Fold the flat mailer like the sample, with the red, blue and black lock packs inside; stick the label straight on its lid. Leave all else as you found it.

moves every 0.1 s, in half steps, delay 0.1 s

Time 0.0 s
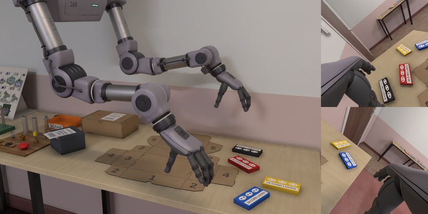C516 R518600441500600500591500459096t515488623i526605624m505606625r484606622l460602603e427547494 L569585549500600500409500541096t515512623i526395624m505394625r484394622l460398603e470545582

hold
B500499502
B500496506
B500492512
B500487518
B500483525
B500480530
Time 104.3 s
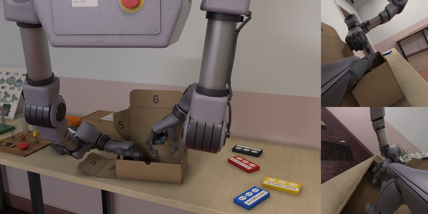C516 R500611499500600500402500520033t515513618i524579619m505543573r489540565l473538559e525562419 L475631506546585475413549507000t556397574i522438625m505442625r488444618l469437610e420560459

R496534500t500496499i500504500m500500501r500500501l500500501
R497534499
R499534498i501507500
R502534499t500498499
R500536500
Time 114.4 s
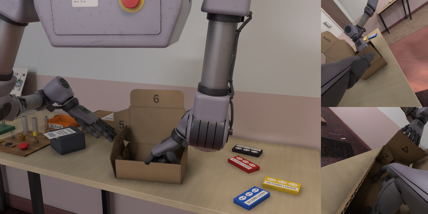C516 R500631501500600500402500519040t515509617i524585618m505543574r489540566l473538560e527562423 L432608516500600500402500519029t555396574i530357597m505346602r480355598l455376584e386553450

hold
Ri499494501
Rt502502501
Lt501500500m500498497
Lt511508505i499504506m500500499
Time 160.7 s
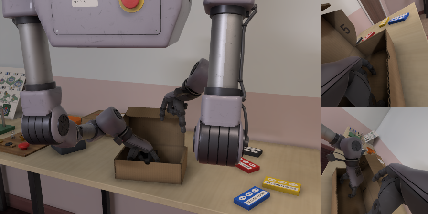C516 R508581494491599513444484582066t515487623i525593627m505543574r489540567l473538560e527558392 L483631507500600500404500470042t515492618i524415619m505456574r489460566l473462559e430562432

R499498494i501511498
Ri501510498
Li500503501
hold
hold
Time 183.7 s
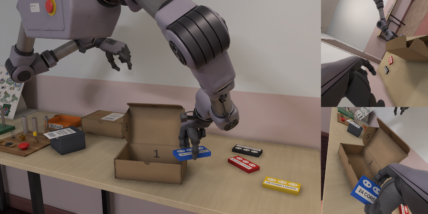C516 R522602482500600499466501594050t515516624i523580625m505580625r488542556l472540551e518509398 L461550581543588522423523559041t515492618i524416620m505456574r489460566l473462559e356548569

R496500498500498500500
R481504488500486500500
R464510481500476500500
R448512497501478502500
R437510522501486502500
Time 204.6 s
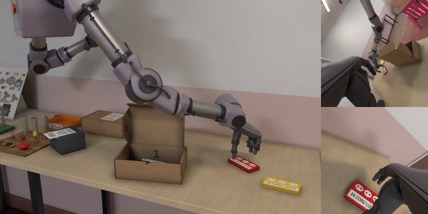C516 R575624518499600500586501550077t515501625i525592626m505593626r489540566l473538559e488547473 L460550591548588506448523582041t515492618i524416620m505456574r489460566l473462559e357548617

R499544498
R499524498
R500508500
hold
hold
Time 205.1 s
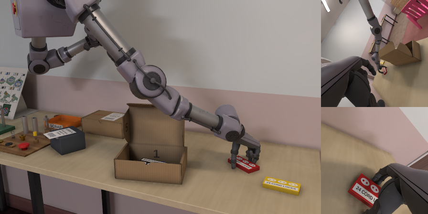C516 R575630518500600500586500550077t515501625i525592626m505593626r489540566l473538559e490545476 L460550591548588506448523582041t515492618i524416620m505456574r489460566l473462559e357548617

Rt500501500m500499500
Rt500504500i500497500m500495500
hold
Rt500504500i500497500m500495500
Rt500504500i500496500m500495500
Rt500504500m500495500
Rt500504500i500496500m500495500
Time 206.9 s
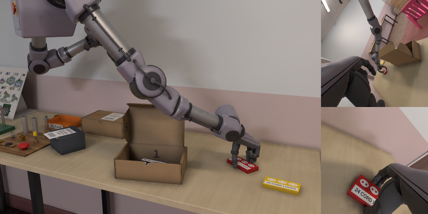C516 R575630518500600500586500550052t515511625i523578626m505578625r489540565l473538559e490545476 L460550591548588506448523582041t515492618i524416620m505456574r489460566l473462559e357548617

Rr500500497l500500498
Rt501517498i499490499m500491499r500500497l500500498
Rl500500498
Rr500500497l500500498
hold
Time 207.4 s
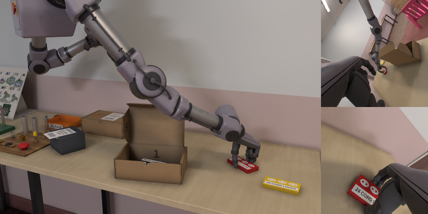C516 R575630518500600500586500550050t515512625i523577626m505577625r489540560l473538555e490545476 L460550591548588506448523582041t515492618i524416620m505456574r489460566l473462559e357548617

R500496500m500492498r500501497l500501498
R500478500
R502456499
R502444499r500501499l500501498
R500446500
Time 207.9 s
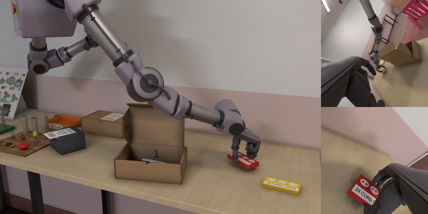C516 R575622518500600500586500550050t515512625i523577626m505577625r488542557l472539552e487547472 L460550591548588505448523582041t515492618i524416620m505456574r489460566l473462559e357548617

R500466500
hold
hold
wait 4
R501500502
hold
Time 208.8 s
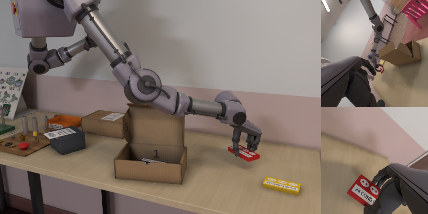C516 R575618518500600500586500550050t515512625i523577626m505577625r488542556l472540551e487547470 L460550591548588506448523582041t515492618i524416620m505456574r489460566l473462559e357548617

R501498502
hold
hold
R469484474500498500500
R438468448
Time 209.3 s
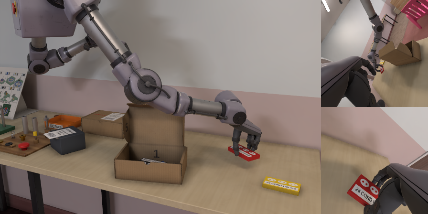C516 R575617518500600500586500550050t515512625i523577626m505577625r488542556l472540551e485548467 L460550591548588506448523582041t515492618i524416620m505456574r489460566l473462559e357548617

R418464432500494500500
R421464437500492500500
R423464440501490502500
R420470440501486502500
R414474438501482502500
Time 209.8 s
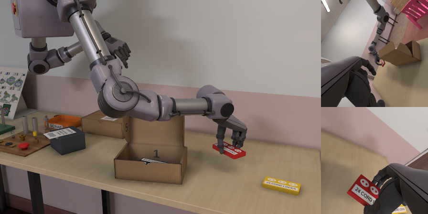C516 R555608502500600500583500556049t515512625i523577626m505577625r488542556l472540551e469547440 L460550591548588505448523582041t515492618i524416620m505456574r489460566l473462559e357548617

R414478438501478502500
R418484441501472502500
R420488444500468500500
R422496448500464500500
R429502455501464502500
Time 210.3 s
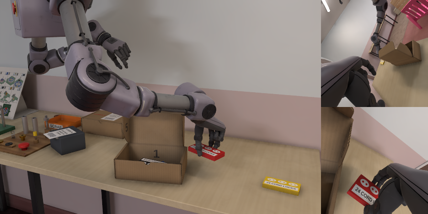C516 R532603486501600500567500574050t515512625i523577626m505577625r488542556l472540551e459530415 L460550591548588505448523582041t515492618i524416620m505456574r489460566l473462559e357548617

R434504464499466503500
R433506476499468503500
R428506499500476500500
R422506528500486500500
R421506552
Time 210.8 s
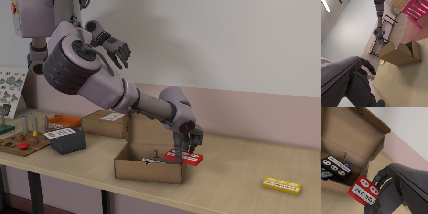C516 R513604481501600500544500590049t515512625i523577626m505577625r488542556l472540551e453523408 L460550591548588505448523582041t515492618i524416620m505456574r489460566l473462559e357548617

R424508564
R429508574501500502500
R441510582
R457520582
R470532572
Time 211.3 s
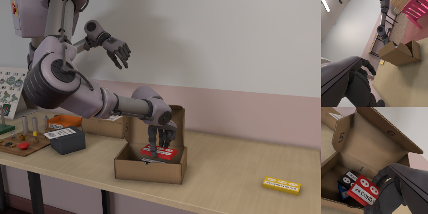C516 R496607498500600500543500590049t515512625i523577626m505577625r488542556l472540551e441534415 L460550591548588506448523582041t515492618i524416620m505456574r489460566l473462559e357548617

R482546549
R492556527
R499552510
R499538503
R499522498
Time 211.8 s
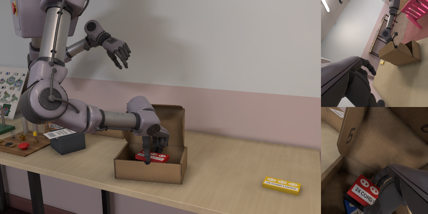C516 R492618510500600500543500590049t515512625i523577626m505577625r488542556l472540551e430549433 L460550591548588506448523582041t515492618i524416620m505456574r489460566l473462559e357548617

hold
hold
hold
hold
hold
hold
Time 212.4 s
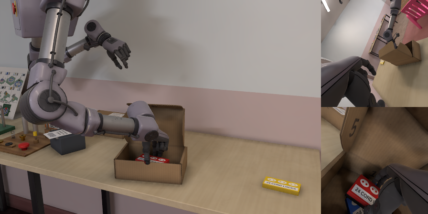C516 R492621509500600500543500590049t515512625i523577626m505577625r488542556l472540551e429549434 L460550591548588506448523582041t515492618i524416620m505456574r489460566l473462559e357548617

hold
Rt501509500i500496500m500496499
Rt501500500i500499500m500499500
R500498500t500499500i500501500m500501500
hold
Ri500501500m500501500
Rt500499500i500501500m500501500
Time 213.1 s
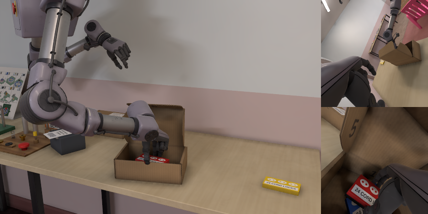C516 R492621509500600500543500590054t515510625i523579626m505578626r488542556l472540551e429549434 L460550591548588506448523582041t515492618i524416620m505456574r489460566l473462559e357548617

Rt500496500i501505500m500505500
Rt500492500i501509500m500510500r500499505l500499504
Rt500492500i501511500m500511500r500498506l500498506
Rt500496500r500498506l500498506
Rt500500499r500499505l500499504
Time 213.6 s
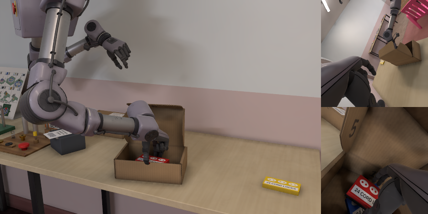C516 R492621509500600500543500590072t515502625i524589626m505589626r489540561l473538556e429549434 L460550591548588506448523582041t515492618i524416620m505456574r489460566l473462559e357548617

Rt500501500l500500503
hold
R500498500
R500496500r500500501
R501492497
R500476496
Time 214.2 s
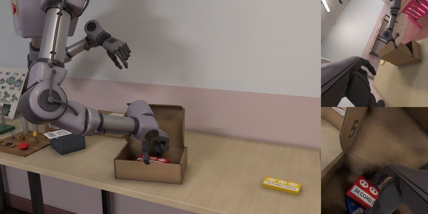C516 R492620509500600500543500590073t515503625i525591626m505591626r489540566l473538559e429549433 L460550591548588506448523582041t515492618i524416620m505456574r489460566l473462559e357548617

R501450493
R507438480
R516444459
R525458438
R534474419
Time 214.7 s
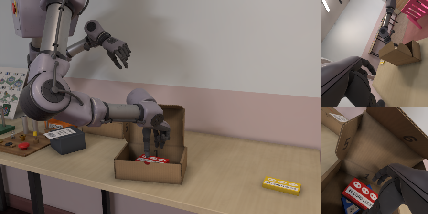C516 R494608503500600500543500590073t515503625i525591626m505591626r489540566l473538559e439537418 L460550591548588505448523582041t515492618i524416620m505456574r489460566l473462559e357548617

R531488429
R518496462i500499500
hold
hold
hold
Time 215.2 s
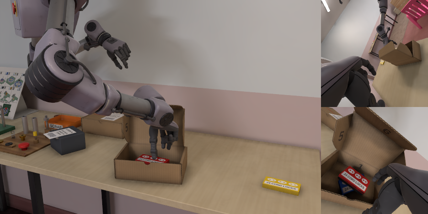C516 R499605492500600500543500590073t515503625i524590626m505591626r489540566l473538559e446528410 L460550591548588506448523582041t515492618i524416620m505456574r489460566l473462559e357548617

R532474487t500502500i500499500m500497500
R564448475t500505500i500495500m500493500
R582430474500496500500t500508500i499492500m500490500
R575426483500494500500t500510500i499490500m500490500
R563424497500494500500t500510500i499490500m500490500
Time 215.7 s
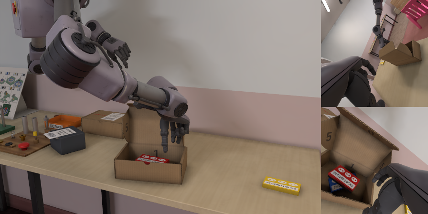C516 R510596488500600500542500591062t515507625i524585626m505584626r489540566l473538559e458517406 L460550591548587505448523582041t515492618i524416620m505456574r489460566l473462559e357548617

R553418509499492498500t500509500i499490500m500489500
R542412525499488498500t500509500m500494500
R529412539500486500500t500509500i499494500m500495500
R512416553500484500500t500504500i500495500
R499424563500482500500t500501499i500497499m500498499
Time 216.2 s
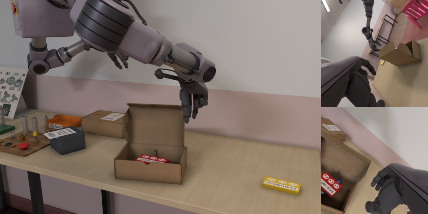C516 R523571493500600500532500595032t515523625i523571626m505570626r489540566l473538559e475504406 L460550591548588506448523582041t515492618i524416620m505456574r489460566l473462559e357548617

R483432572500482500500t500502499
R468444578500484500500t500502500
R451466576500486500500
R439486571501488502500
R427508566501490502500
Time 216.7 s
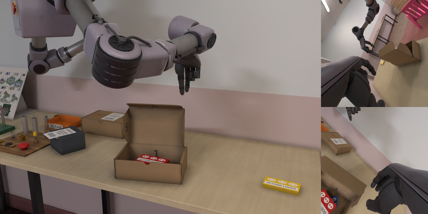C516 R515557513500600500518500598028t515525625i522569625m505569625r489540566l473538559e476531423 L460550591548588506448523582041t515492618i524416620m505456574r489460566l473462559e357548617

R424528557500492500500
R418542551
R424544541
R452530525
R483510507
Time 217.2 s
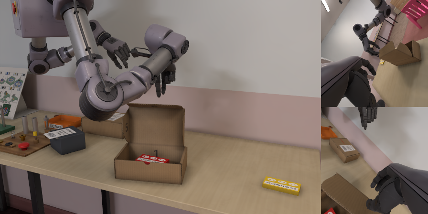C516 R495565526500600500513500599028t515526625i522569625m505569625r489540566l473538559e459550440 L460550591548588506448523582041t515492618i524416620m505456574r489460566l473462559e357548617

hold
hold
R502532499
R504564500
R503570501
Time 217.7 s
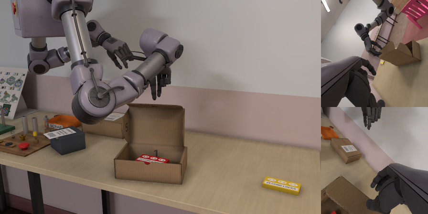C516 R495568526500600500513500599028t515526625i522569625m505569625r489540566l473538559e457551440 L460550591548588506448523582041t515492618i524416620m505456574r489460566l473462559e357548617

R501556497
R498536480506502499500
R493520460512502498500
R489512444521500497500t500499500
R487512441530498497500
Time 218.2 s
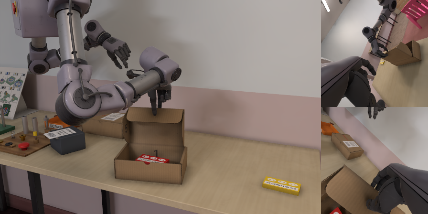C516 R494580523501600504514496599028t515526624i522569625m505569625r489540566l473538559e449548433 L460550591548588506448523582041t515492618i524416620m505456574r489460566l473462559e357548617

R487518441535500496500
R488524442534500495500t501499500
R490530446532502496500i500498500
R493532451528502496500t501503499i500499500m500499500
R493532460525502495500t501508498i500497499m500497499r500501498l500500498
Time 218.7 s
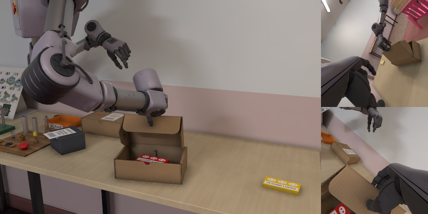C516 R491585508504594534513465593030t515525624i523570625m505569625r489540566l473538559e439528410 L460550591548588505448523582041t515492618i524416620m505456574r489460566l473462559e357548617

R494532465525502495500t501513498i500494499m500495499r500500497
R493536467526500497500t501507499i500496499m500497499r500500497l500500497
R495536471526500497500t500504500r500500497
R497536474526500497500i500499500m500499500l500501498
R496536477525500495500t500503499i500499500r500501498l500501498
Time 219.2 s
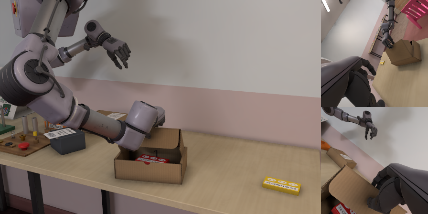C516 R489593499507583555511444582024t515529624i522568625m505567624r489540562l473538556e427533415 L460550591548588505448523582041t515492618i524416620m505456574r489460566l473462559e357548617

R498538480523502496500t501505499i500498500m500498500r500501498
R498536485520502498500t500503499i500498500m500498500r500501498l500501498
R499532489517500497500t500501500i500499500m500499500l500500499
R501526493512500498500l500500501
R502520495508500498500t500501500m500499500r500499502
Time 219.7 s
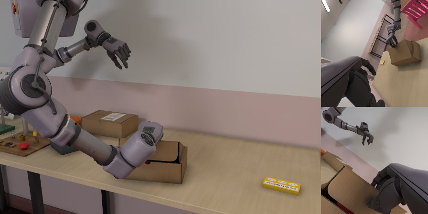C516 R489602495510571570510430570026t515528624i522569625m505568625r488542559l473539554e424541423 L460550591548588506448523582041t515492618i524416620m505456574r489460566l473462559e357548617

R500518496t500501500l500499502
R501510497r500499503l500499502
Rt500501500i500499500m500499500
Rr500500502l500500502
Rt500501500
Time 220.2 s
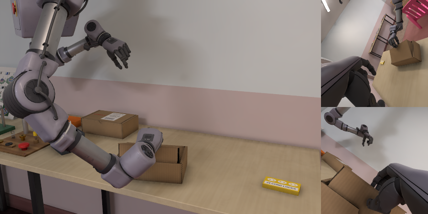C516 R489605494510569571509428569027t515527624i522569625m505568625r489540563l473538557e425542425 L460550591548588506448523582041t515492618i524416620m505456574r489460566l473462559e357548617

R501502502498500501500i500499500m500499500
R501502502486500503500t500501500i500499500m500499500l500500499
R499502503474500503500t500499500i500501500m500501500r500500499
R499500503468498504500
R499502503468498504500t500498500i500502500m500502500
R499504503466500505500t500498500
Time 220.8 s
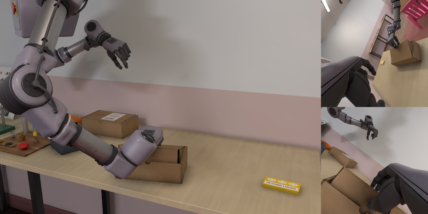C516 R488605494508582557511442581029t515526624i523570625m505570625r489540563l473538557e425538420 L460550591548588506448523582041t515492618i524416620m505456574r489460566l473462559e357548617

R498506501464500505500t500498500i500502500m500501500
R499504498464500505500m500501500
R499506498464500505500
R500508500468500504500i500499500
R501508502475500505500i500498500
